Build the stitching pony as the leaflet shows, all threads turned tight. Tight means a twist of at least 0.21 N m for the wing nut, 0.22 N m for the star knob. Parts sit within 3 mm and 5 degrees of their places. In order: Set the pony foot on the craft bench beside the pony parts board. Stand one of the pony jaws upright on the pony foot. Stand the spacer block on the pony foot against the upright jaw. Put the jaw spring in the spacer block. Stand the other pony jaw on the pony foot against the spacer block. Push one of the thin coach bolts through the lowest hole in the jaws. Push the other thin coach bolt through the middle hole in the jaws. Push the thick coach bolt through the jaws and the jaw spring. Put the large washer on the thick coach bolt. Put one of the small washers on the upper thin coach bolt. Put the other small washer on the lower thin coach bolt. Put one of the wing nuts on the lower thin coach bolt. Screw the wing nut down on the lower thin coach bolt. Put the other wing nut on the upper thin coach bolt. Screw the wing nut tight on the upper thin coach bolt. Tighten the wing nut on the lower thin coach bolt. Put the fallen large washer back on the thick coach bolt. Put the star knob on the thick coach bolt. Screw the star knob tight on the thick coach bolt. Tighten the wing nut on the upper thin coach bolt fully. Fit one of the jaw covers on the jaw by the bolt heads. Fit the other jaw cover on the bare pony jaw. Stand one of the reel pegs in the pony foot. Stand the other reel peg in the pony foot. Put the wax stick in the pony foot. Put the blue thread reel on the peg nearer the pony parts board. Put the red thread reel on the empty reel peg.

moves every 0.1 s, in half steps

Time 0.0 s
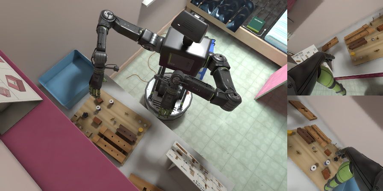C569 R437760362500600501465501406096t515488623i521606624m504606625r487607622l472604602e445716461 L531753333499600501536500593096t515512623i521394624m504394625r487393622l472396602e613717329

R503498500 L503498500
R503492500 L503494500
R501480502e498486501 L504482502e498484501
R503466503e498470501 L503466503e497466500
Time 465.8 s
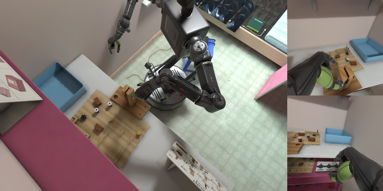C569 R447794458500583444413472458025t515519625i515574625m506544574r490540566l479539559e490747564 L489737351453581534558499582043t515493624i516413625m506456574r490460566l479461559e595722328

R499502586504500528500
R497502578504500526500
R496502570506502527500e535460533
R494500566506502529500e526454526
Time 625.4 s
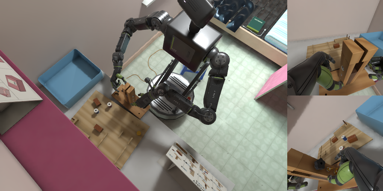C569 R465786376559527424419525446036t515511624i515581625m507543574r490540566l478539559e479770498 L488777351454582535560500580044t515494624i515413626m507456574r490459564l478460557e593750317

Ll501500502
R500498500501498503500t500493500i500508500 Lm500500501
R494500499501492512500 Lr500501501
R486504497501486519500 Ll500501501
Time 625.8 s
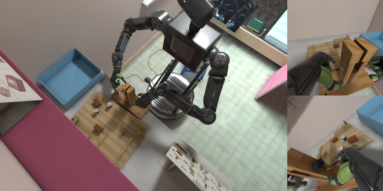C569 R464787376560529425420523445044t515507624i515587625m507543574r490540566l478539559e478769498 L488777351454582535560500580043t515493624i515413626m507456574r490459566l479460559e593750317

R480504494501482523500
R479504493501478528500
R481500492502478530500
R484498491502478530500
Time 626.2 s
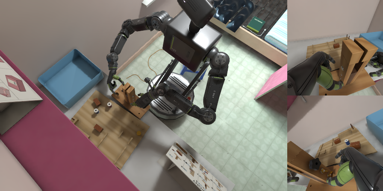C569 R460788375564542435426508433047t514505624i515589625m507543574r490540566l478539559e475769493 L488778351454582535560500580043t515493624i515413626m506456575r490460566l478461560e593750317

R482496491501478528500
R482496491501478528500
R482496491502478530500
R481496490502478530500
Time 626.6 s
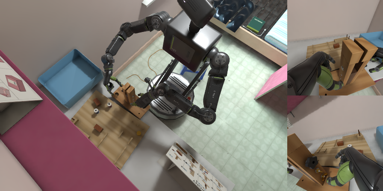C569 R455789373563556446438494421047t515505624i515589625m507543574r490540566l478539559e471769487 L488778351454582535560500580043t515493624i515413626m506456575r490460566l478461560e593750317

R482494488501480528500
R482494488501480528500
R482494488503478529500
R482494488502478530500
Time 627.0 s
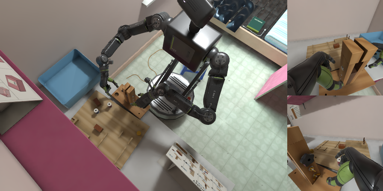C569 R450789371558569457454484412047t515505624i515589625m507543574r490540566l478539559e468768479 L488778351454582535560500580043t515493624i515413626m506456575r490460566l478461560e593750317

R482496488500478530500
R482498488501478528500
R481498490503480529500
R481498490502480530500
